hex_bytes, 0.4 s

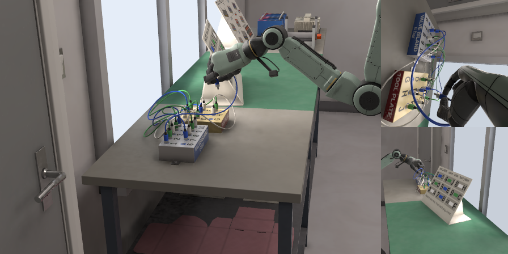R 64 508 1794, -35 64 69, -90 -2 -43, 0, tips 23 42 129, 26 67 131, 8 54 76, -14 52 68. Base. Camera 673, -1 35 94, 100 4 0

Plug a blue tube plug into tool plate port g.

8F59567F04465F1598FFF800800800800800800800800800800800800800800800
